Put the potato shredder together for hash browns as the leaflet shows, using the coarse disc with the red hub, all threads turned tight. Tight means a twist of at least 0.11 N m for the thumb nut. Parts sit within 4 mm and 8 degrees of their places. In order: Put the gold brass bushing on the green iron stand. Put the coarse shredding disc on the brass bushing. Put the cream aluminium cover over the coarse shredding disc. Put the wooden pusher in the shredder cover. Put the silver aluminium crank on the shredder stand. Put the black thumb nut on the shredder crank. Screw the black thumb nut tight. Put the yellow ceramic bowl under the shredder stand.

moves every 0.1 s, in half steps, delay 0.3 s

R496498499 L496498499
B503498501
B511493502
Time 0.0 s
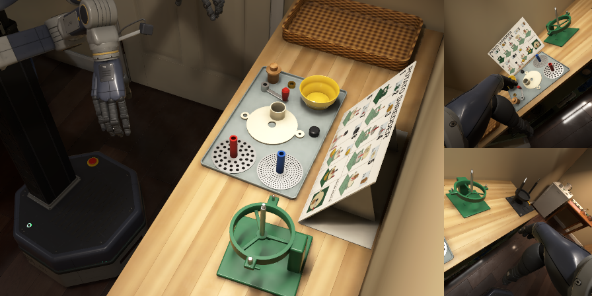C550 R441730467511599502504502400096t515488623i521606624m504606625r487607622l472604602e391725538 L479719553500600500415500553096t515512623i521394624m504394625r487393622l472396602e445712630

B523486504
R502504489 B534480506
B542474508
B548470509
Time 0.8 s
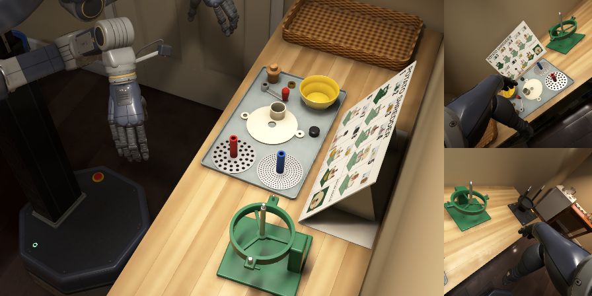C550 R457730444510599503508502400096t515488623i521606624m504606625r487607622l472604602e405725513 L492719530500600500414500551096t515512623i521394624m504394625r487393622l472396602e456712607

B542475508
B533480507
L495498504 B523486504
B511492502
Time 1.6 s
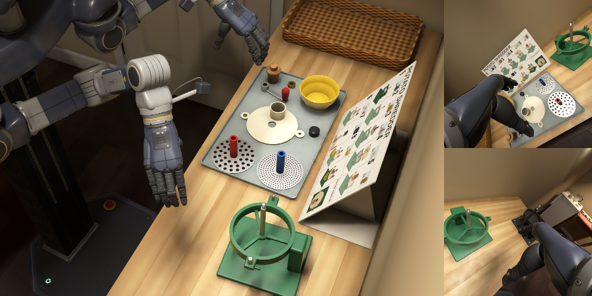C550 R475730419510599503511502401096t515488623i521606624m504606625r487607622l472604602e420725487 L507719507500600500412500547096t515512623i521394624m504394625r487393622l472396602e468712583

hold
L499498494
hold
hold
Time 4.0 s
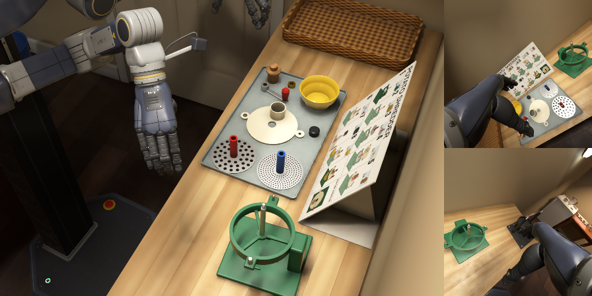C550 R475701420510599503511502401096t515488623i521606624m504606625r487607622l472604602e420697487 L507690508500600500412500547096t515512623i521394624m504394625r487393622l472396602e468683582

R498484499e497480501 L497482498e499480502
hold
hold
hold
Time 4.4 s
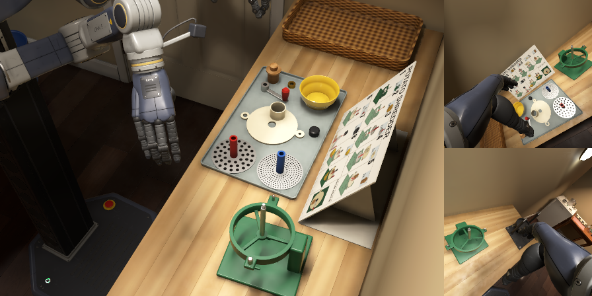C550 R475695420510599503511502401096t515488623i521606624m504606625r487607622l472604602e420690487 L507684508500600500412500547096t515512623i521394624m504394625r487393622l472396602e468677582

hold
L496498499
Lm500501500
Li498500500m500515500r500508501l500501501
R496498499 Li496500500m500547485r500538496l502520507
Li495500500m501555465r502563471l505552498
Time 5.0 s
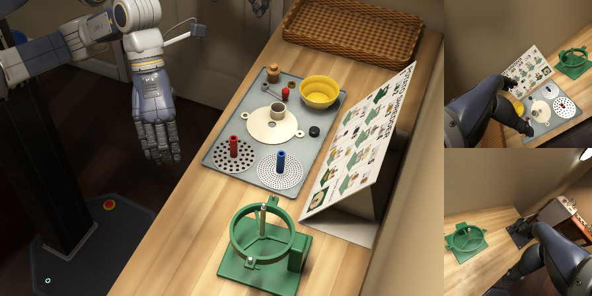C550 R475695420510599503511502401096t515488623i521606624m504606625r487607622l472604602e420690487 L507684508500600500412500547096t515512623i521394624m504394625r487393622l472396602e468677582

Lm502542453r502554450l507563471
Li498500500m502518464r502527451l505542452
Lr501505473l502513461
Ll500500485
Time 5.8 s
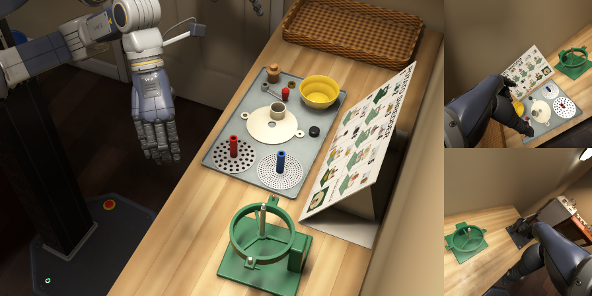C550 R475695420510599503511502401096t515488623i521606624m504606625r487607622l472604602e420690487 L507684508500600500412500547072t515512623i515395624m506457575r490460568l479462563e468677582

R475500443505488484500 L519550526496486502500t500489498i499513492
R470498428508486481500 L528566535496480502500t500489491i500514486
R466498413508484477500e527470477 L533578541496476502500t501487483i501512483e466556519
R461500406508482474500 L535584545494476501500t500490485i501510490e456558519
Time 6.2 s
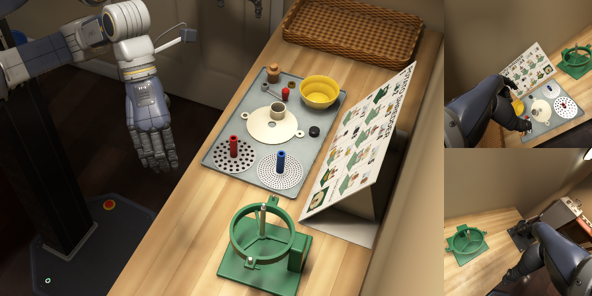C550 R472695412517598506517503402096t515488623i521606624m504606625r487607622l472604602e421690486 L510691511499600498409500542050t515498624i515410624m506457575r490460566l479461560e465683584

R460500404508480474500 L534584546494476501500t500489490i501509496
R461500403508480474500 L534584546494474501500t500496496i500503499
R461500403508480474500 L535584545494474501500t500497499i500503500
R462500404508480474500 L535584545494474501500i500502499e468550498
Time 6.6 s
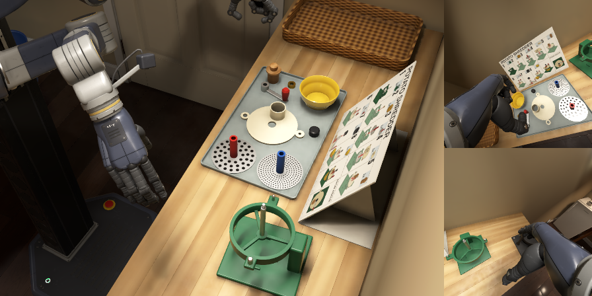C550 R466695393533593516532505405096t515488623i521606624m504606625r487607622l472604602e430681477 L518709521497600494403499525027t516483608i516426608m506457575r490460566l479461560e457696588

R462500404508482474500 L535584545494474501500t500495499i501507498m500500498r500499498l500499499e469546496
R464500409509482475500 L534584546494474501500t500498500i500501500m500500499r500499500l500499500e472546491
R466500420507484478500 L534584546494476501500t501494499i501506499m500500498r500499499l500500499e477546487
R474500438505488482500 L534584546494476501500t501499500i500497501m500500501r500500501l500500501e478544486
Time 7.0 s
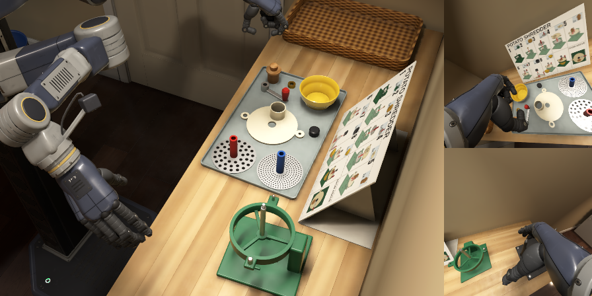C550 R459695373547584528546504411096t515488623i521606624m504606625r487607622l472604602e440668452 L527728531497599489400498505021t516480606i517430607m506457574r490460566l479461559e449708588

R481498456503492488500 L534584546496474499500e483540482
R488498475503496492500 L536584547496474499500i499496501l500500501e489536481
R492500490 L536584547494474498500e493534478
L536584547494474498500e498530477
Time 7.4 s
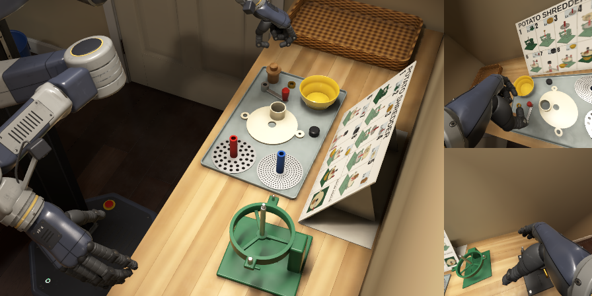C550 R454695359555575537555501417096t515488623i521606624m504606625r487607622l472604602e441662429 L535747540498599484401496487018t517476606i517430607m506457574r490460566l479461559e444717585

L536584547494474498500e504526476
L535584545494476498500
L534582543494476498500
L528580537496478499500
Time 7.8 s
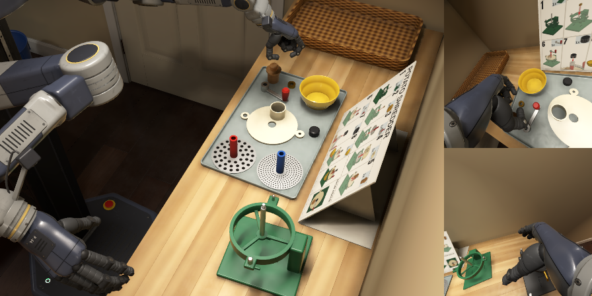C550 R454695358556574538556500417096t515488623i521606624m504606625r487607622l472604602e441662427 L543766551501598479405495468019t517477606i517429608m506457574r490460566l478461560e443724580

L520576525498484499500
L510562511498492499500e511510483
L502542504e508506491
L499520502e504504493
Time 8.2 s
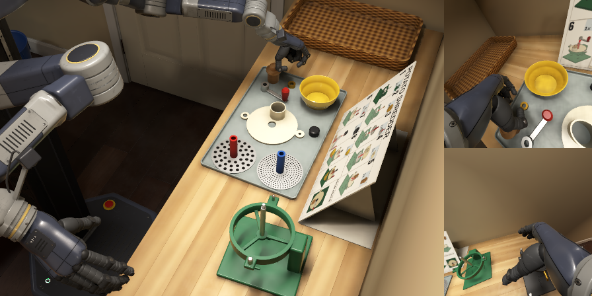C550 R454695358556574538556500417096t515488623i521606624m504606625r487607622l472604602e441662427 L550784559504597476411493455019t517477606i517429608m506457574r490460566l478461560e446728574

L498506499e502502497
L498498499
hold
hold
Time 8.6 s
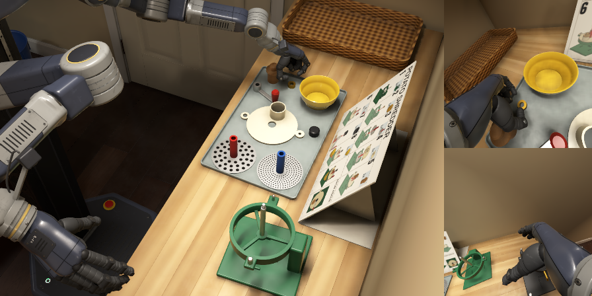C550 R454695358556574538556500417096t515488623i521606624m504606625r487607622l472604602e441662427 L550791559505597475412493454019t517477606i517429608m506457574r490460566l478461560e447729573

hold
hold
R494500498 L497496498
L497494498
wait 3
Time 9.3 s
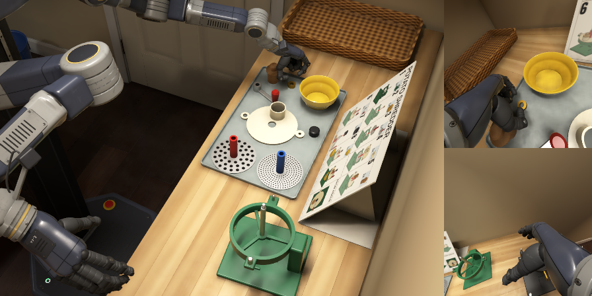C550 R453695358556574537556500417096t515488623i521606624m504606625r487607622l472604602e441662427 L550790559505597475412493454019t517477606i517429608m506457574r490460566l478461560e446729573

L498506499
L498518499
L498530499
L498534499501498498500t500496501i500504500
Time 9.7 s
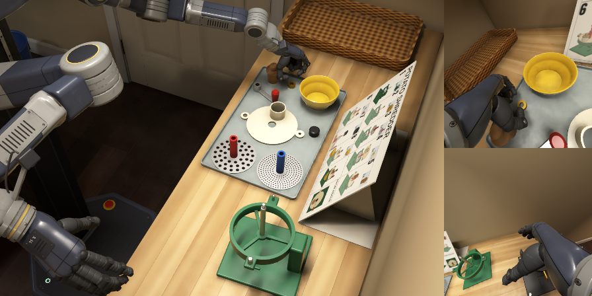C550 R453695358556574538556500417096t515488623i521606624m504606625r487607622l472604602e441662427 L550791559505597475412493454019t517477606i517429608m506457574r490460566l478461560e447730573

L498530499i501505500
L498522499i501505500
Lt501497500i501505500
Li500505500
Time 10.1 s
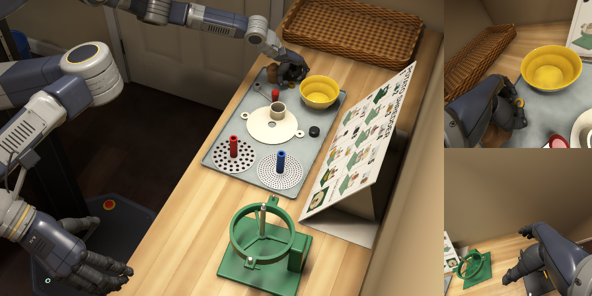C550 R453695358556574538556500417096t515488623i521606624m504606625r487607622l472604602e441662427 L551798559505597476412493453015t517474607i517432608m506457574r490460566l478461560e447731571

Lt500501500i500503500
Lt499500499i500502499m500500499l501500499
Lt500497498i501503498m500500497r500500498l501500498
Lt500494497i501505497r500500497l501500497
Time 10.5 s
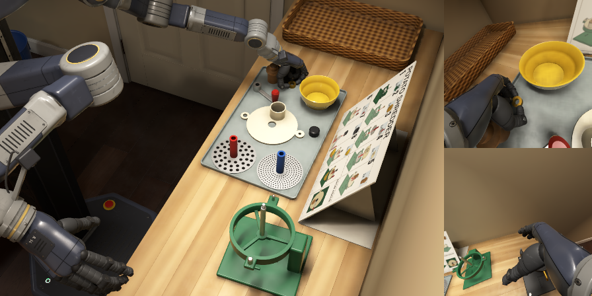C550 R453695358556574538556500417096t515488623i521606624m504606625r487607622l472604602e441662427 L551799559506597476412494453012t518473607i518436608m506457574r490460566l478461560e447732570

Lm500500497
L498486496t500494498i501507497m500500497r500500497l501500497
L497470491m500500497r500500497
L494446480m500500497l500500498e498490513
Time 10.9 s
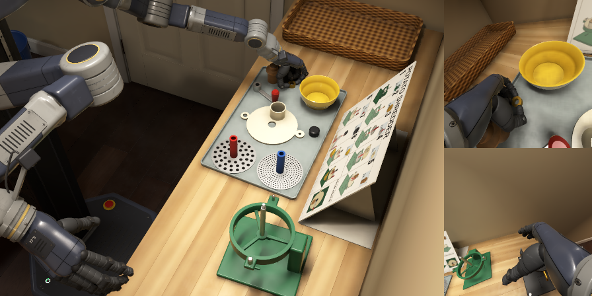C550 R453695358556574538556500417096t515488623i521606624m504606625r487607622l472604602e441662427 L551799559506597476412493453010t517472606i518436608m506457571r490460563l479461557e447732570

L491428466500502500500m500500497r500500497l500500498
L482430443500506500500
L474442423500508500500m500500497r500499497l500499498
L466456409499510502500e497506493
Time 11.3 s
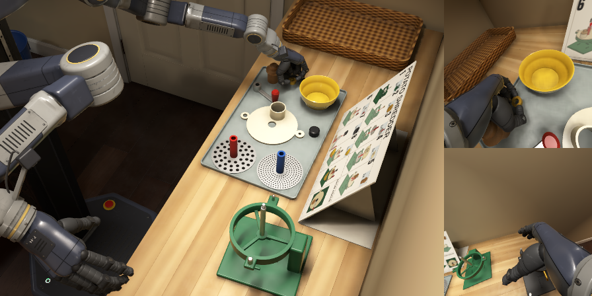C550 R453695358556574538556500417096t515488623i521606624m504606625r487607622l472604602e441662427 L550789555506597476412494453010t517471606i518436608m506456567r490460560l479461555e446730572

L461462403499512502500e501506491
L460466400500512500500m500499498r500499499l500499498e503508488
L460468400500512500500e511508483
L461468398500512500500e519506482
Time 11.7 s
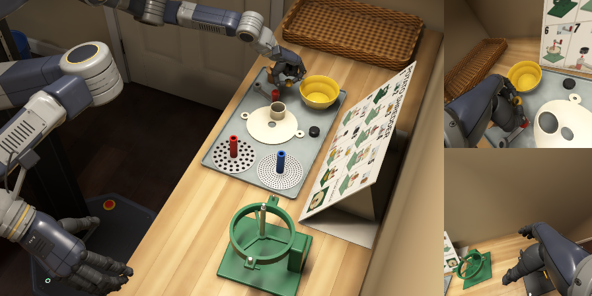C550 R453695358556574538556500417096t515488623i521606624m504606625r487607622l472604602e441662427 L543779536504597475409493460010t517471606i518436608m506456565r490459558l479460553e445732571

L461468398499512502500m500499499r499499499e526504479
L463466399499512502500e532500476
L466466399500512500500e537496472
L469466398500512500500e545492467
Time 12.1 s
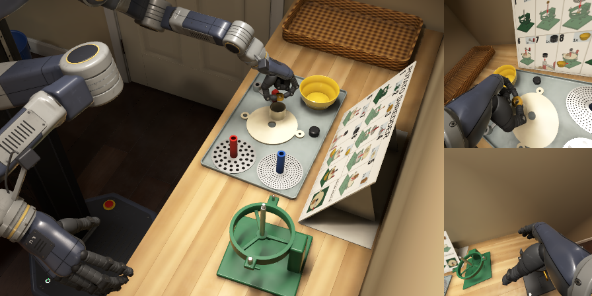C550 R453695358556574538556500417096t515488623i521606624m504606625r487607622l472604602e441662427 L535772514502597475406493468011t517471606i518436608m506455563r490458557l478459551e448734567

L470466397500510500500e553490463
L473466399500510500500e557486456
L476464398499512502500e559482450
L478464395499512502500e559478443
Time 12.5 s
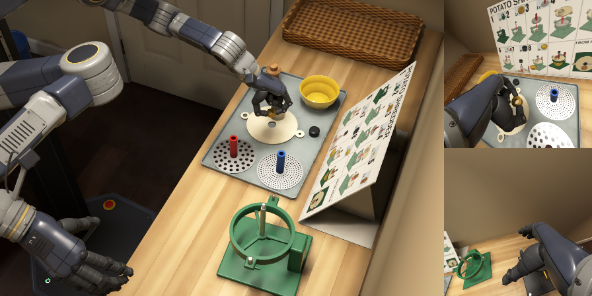C550 R453695358556574538556500417096t515488623i521606624m504606625r487607622l472604602e441662427 L528765492500597475403493476011t517471606i518436608m506455562r490458556l478459551e457733560

L481466394500512500500e559474436
L482466395498512499500e555472431
L487466396498512499500e551468426
L490464395500512500500e545466420
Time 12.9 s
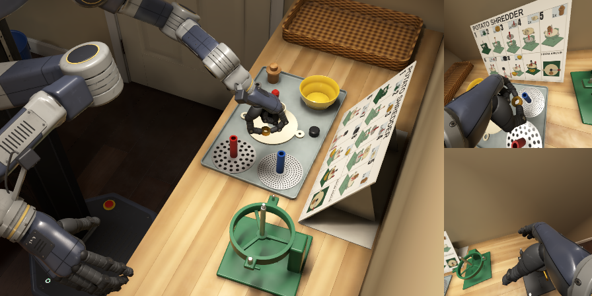C550 R453695357556574538556500417096t515488623i521606624m504606625r487607622l472604602e441662427 L524758469497597476401493484011t517471606i518436608m506455562r490458556l478459551e470728548

L492464395500512500500e540462416
L492464395498512499500e532458414
R497498501 L494464396498512499500e525458414
L494466396498512499500e517456411
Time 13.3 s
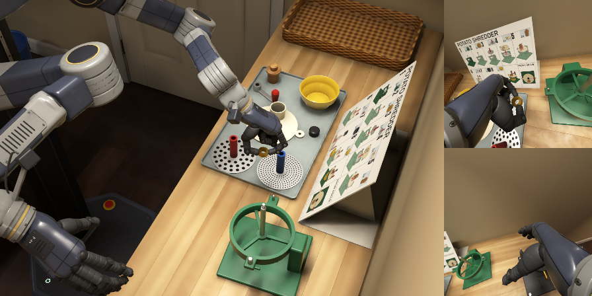C550 R453695357556574537556500417096t515488623i521606624m504606625r487607622l472604602e441662427 L522750446494597476400493493011t517471606i518436608m506455562r490458556l478459551e480720531

L495466399498512499500e510454408
L496466404498510499500
L495472416498510499500
L496486445
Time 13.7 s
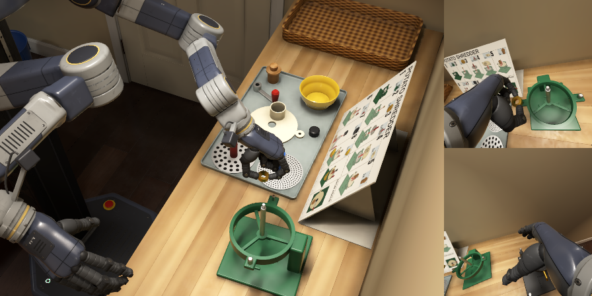C550 R453695357556574538556500417096t515488623i521606624m504606625r487607622l472604602e441662427 L521743423492597476400493502011t517471606i518436608m506455562r490458556l478459551e484710511

L497502472500504500500
hold
hold
L499500504
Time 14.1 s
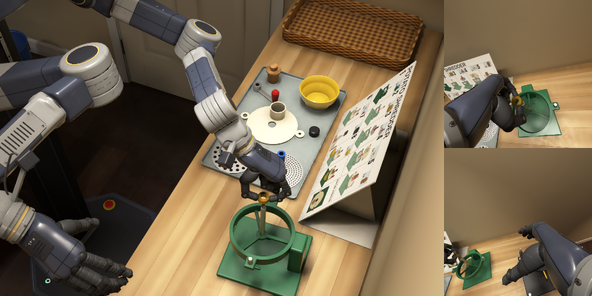C550 R453695357556574538556501417096t515488623i521606624m504606625r487607622l472604602e441662427 L520740409491597477401493508011t517471606i518436608m506455562r490458556l478459551e483705499

hold
L499500502499500497500
L501508503500500493500
L499516504501500491500
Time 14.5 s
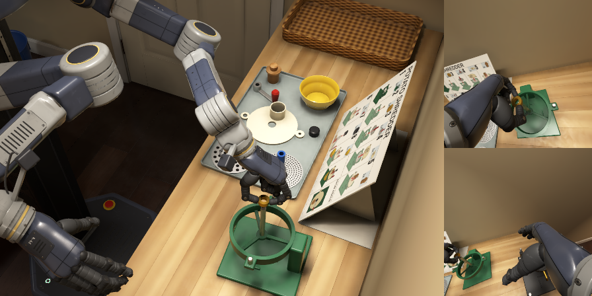C550 R453695357556574538556500417096t515488623i521606624m504606625r487607622l472604602e441662427 L520741409491597476401493508011t517471606i518436608m506455562r490458556l478459551e482705499

L498522503500500493500
L499522502
L499520502
L499514502
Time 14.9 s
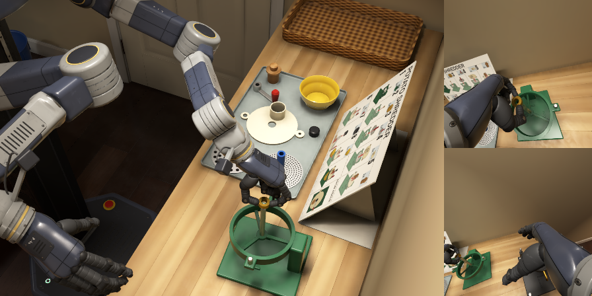C550 R453695357556574538556501417096t515488623i521606624m504606625r487607622l472604602e441662427 L521744409496597477400498508011t517471606i518436608m506455562r490458556l478459551e482707500

L496508502t500496499i502508496r500499499
hold
hold
L499498502
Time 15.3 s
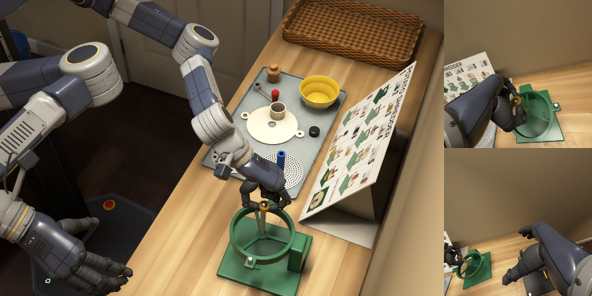C550 R453695357556574538556500417096t515488623i521606624m504606625r487607622l472604602e441662427 L521747409496597476400498508011t517471607i518436608m506455562r490458556l478459551e481709501

L498498503
L498508503
L499522502499500497500e499504502
L499542502499500494500e495514504
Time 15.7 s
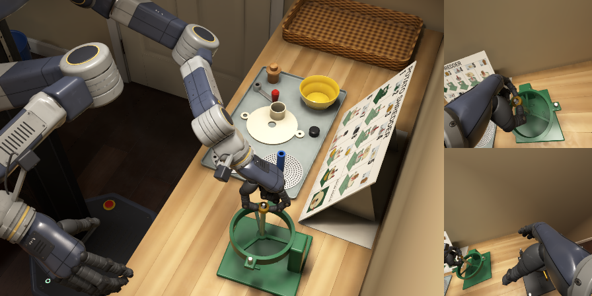C550 R453695357556574538556501417096t515488623i521606624m504606625r487607622l472604602e441662427 L521748409496597477400498508011t517471607i519437607m506455562r490457556l478459551e481709501

L499558502496500495500e488526507
L498564503492500497500e485532512
L498564503488498500500e486532515
L498562503490500501500
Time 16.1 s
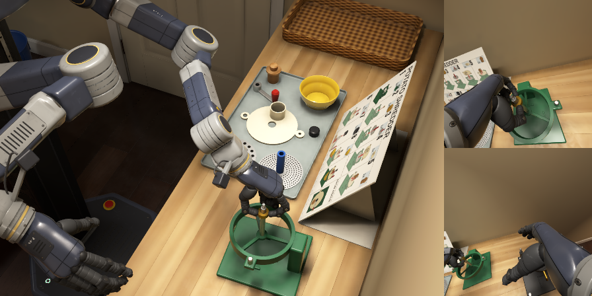C550 R453695357556574538556501417096t515488623i521606624m504606625r487607622l472604602e441662427 L521756409499597476400501508011t517471607i519437607m506455562r490457556l478459551e480713502

L499556504494500498500
L499542502
L499526502t500496498i500506497
L498512503t500499499i500502499
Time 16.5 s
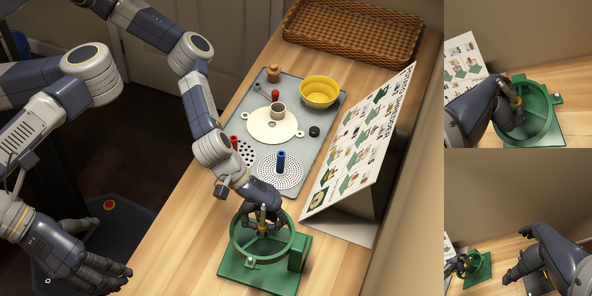C550 R453695357556574538556501417096t515488623i521606624m504606625r487607622l472604602e441662427 L521770409499595469400501508011t517472607i519437607m506455562r490457556l478459551e477719504

Lt500501500i500499500
Lt500503500i501498500
L499498502t499504500i500497500
Lt499505501i500496500
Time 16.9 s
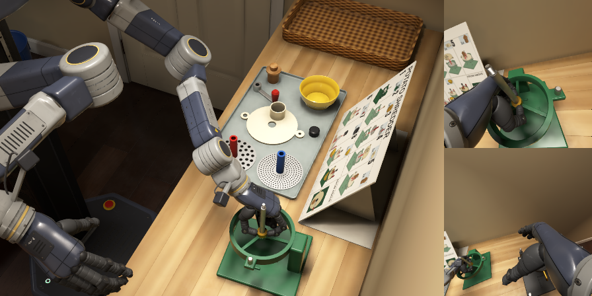C550 R453695357556574538556501417096t515488623i521606624m504606625r487607622l472604602e441662427 L521774409500595469400502508012t518472607i518436608m506455562r490457556l478459551e476721504

Lt499504500i499494500m500501505r500502504l500500503
Li499496500m500502507r500501504l500501503
Lm500501508r500502507l501502506
Li499499500m500500506l500501504
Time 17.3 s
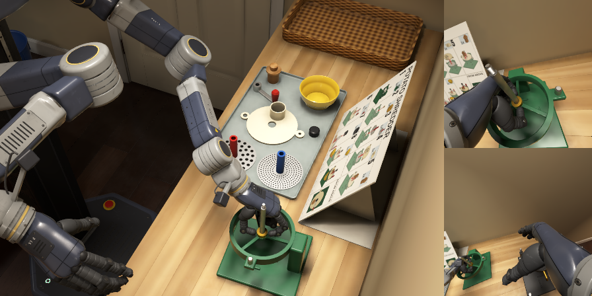C550 R453695357556574538556501417096t515488623i521606624m504606625r487607622l472604602e441662427 L521774409499595469400502507019t517477607i518431608m506455563r490458556l478459551e476721504

Lm500500505r500500504l500500503
Lr500500502l500500502
Lr500500502
hold
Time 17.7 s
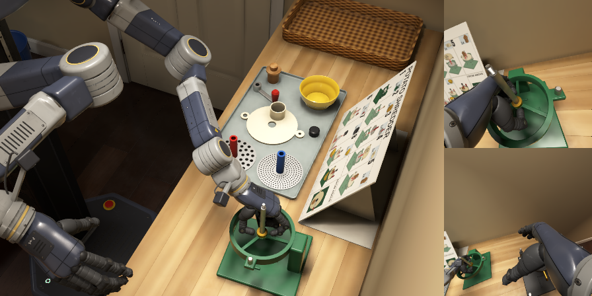C550 R453695357556574538556501417096t515488623i521606624m504606625r487607622l472604602e441662427 L521774409500595469400502507021t516478607i517429608m506456572r490459563l478460557e476721504

Lr500500502l501500501
hold
hold
L498500503l500500501
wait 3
L498490511
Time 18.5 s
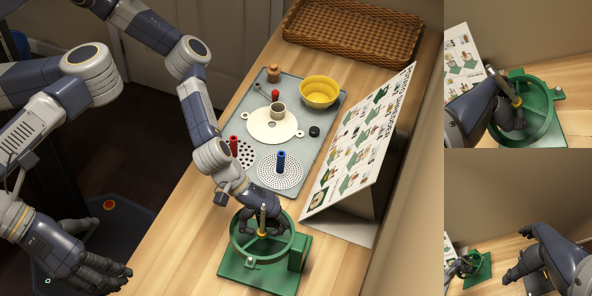C550 R453695357556574538556501417096t515488623i521606624m504606625r487607622l472604602e441662427 L521774409500595469400502507021t516478607i517429608m506456574r490459566l479461559e476721504

L499480521
L498466539497498501500
L494460556494496501500i500499500e509510556
L487472578491490499500e497524577
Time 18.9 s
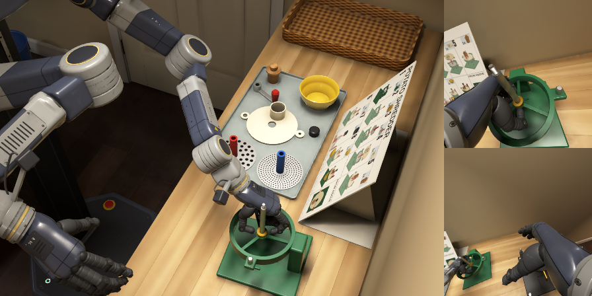C550 R453695357556574538556501417096t515488623i521606624m504606625r487607622l472604602e441662427 L521772411500595469400502507021t516478607i517429608m506456574r490459566l479461560e476721506

L478490593487482498500e475544589
L469502602483478501500e453558594
L467506602481478500500e435562592
L467510602481478500500e420560586
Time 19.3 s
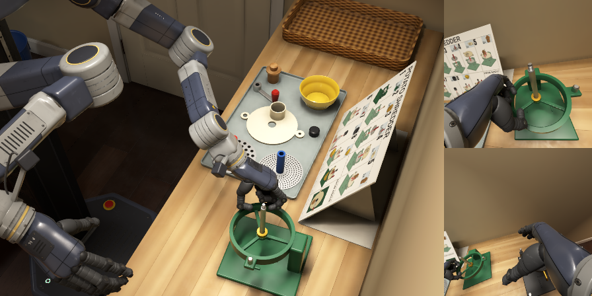C550 R453695357556574538556501417096t515488623i521606624m504606625r487607622l472604602e441662426 L519766426503593463400503499021t516478607i517428608m506456574r490459566l479461560e475727523

L468510601482476498500e402556577
L469508595482478498500e392550563
L470508586483480496500e395536555
L473506582485480497500e424510565
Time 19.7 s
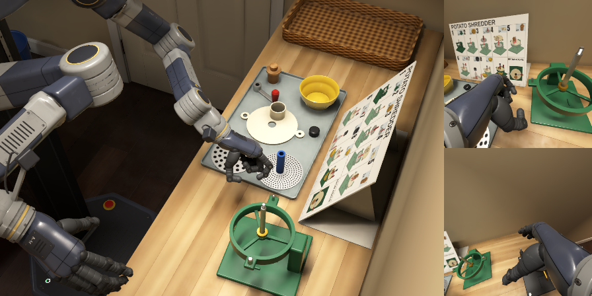C550 R453695357556574538556501417096t515488623i521606624m504606625r487607622l472604602e441662426 L512768448511587451402502482021t516478607i517428608m506456574r490459566l479461560e457740542

L471506584486480496500e457480584
L470510590484480495500e462468592
L468512596484478495500e458458594
L466510600483478494500e473438597
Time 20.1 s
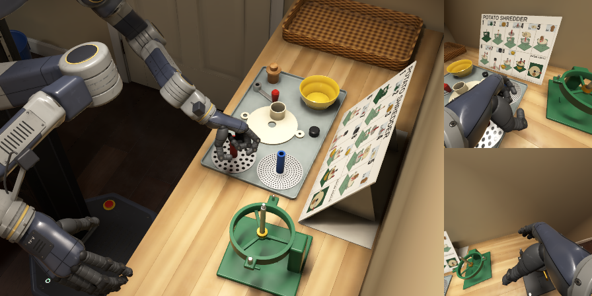C550 R453695357556574538556501417096t515488623i521606624m504606625r487607622l472604602e441662426 L507768466522579443406502467021t516478607i517428608m506456574r490459566l479461560e440743558

L464512599483478494500e488422595
L470518590483478496500e495428573
L485528564486480496500e498456539
L498534532491486496500e507484512
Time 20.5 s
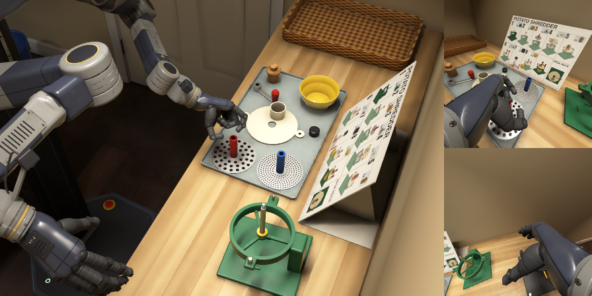C550 R453695357556574538556500417096t515488623i521606624m504606625r487607622l472604602e441662426 L501770487536570438413502451021t516478607i517428608m506456574r490459566l479461560e433730578

L506530506e518500495
L505518492e521506490
L503508492500500500500e513504492
Le505502496
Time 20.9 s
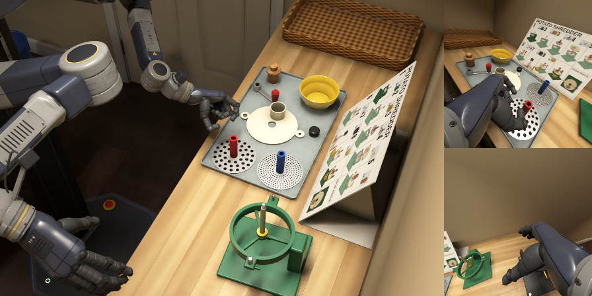C550 R453695357556574538556500417096t515488623i521606624m504606625r487607622l472604602e441662427 L500776495544564437418500442021t516478607i517428608m506456574r490459566l479461560e434725583

hold
hold
hold
hold
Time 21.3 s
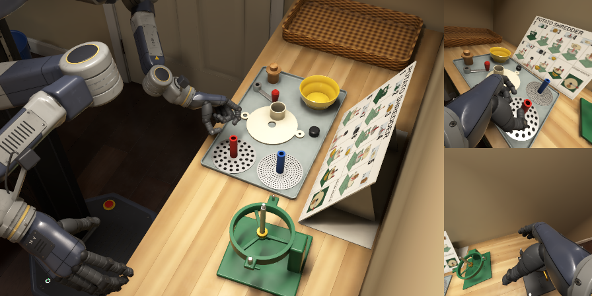C550 R453695357556574538556500417096t515488623i521606624m504606625r487607622l472604602e441662427 L500777494544564437418499442021t516478607i517428608m506456574r490459566l479461560e435725582

hold
L503504492
L508512484
L514522475
L519526472t501495500i500504500
L515522474501500498500i500505500
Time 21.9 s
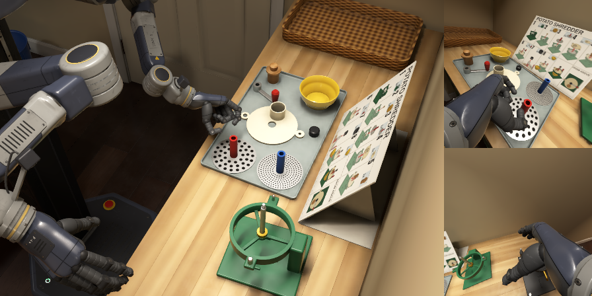C550 R453695357556574538556500417096t515488623i521606624m504606625r487607622l472604602e441662427 L501778493544564437418500442021t516478607i517428608m506456574r490459566l479461560e436727580

L509516482
L505508492i500505500
Li501505500
Lt500499500i501505500
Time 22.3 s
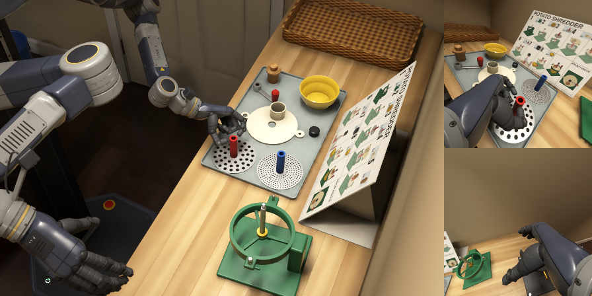C550 R453695357556574538556501417096t515488623i521606624m504606625r487607622l472604602e441662427 L505783487544564437418500442015t517474607i517431608m506456574r490459566l479461560e437732575

Lt500497500i501505500
Lt500496499i500505500
Lt500500499i500500499
Lt500498498i500503498m500500499r500500499l500500499
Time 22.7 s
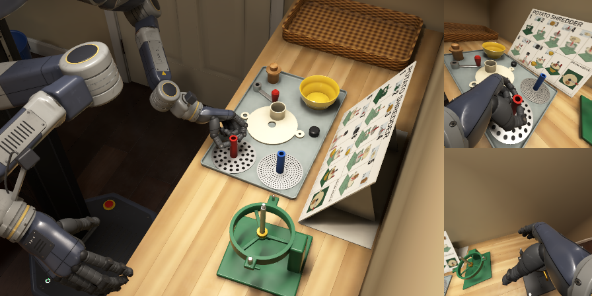C550 R453695357556574538556500417096t515488623i521606624m504606625r487607622l472604602e441662427 L506784487544564438418500442011t517473607i518437608m506456574r490459566l479461560e437733574

Lt500495498i501505497m500500497r500500497l500500497
L497496501t501493497i501507497l501500497
L497488498m500500497r500500497
L497474493t501493498i502508497m500500497r500500497l501499498
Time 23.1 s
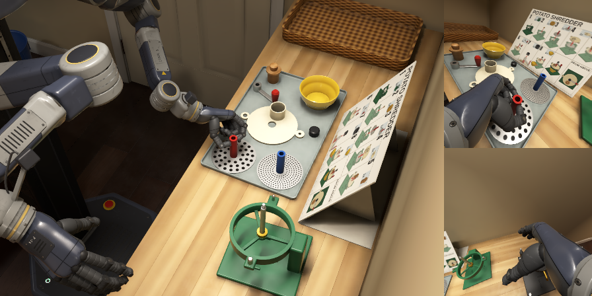C550 R453695357556574538556500417096t515488623i521606624m504606625r487607622l472604602e441662427 L506784487544564438418500442009t517471606i518438607m506456573r490459566l478461559e437733574

L498452484m500500497l501500498
L499434476m500500497r500500497l500500498
L501424465m500500497r500500497l500500498
L505420453500502500500e525518466
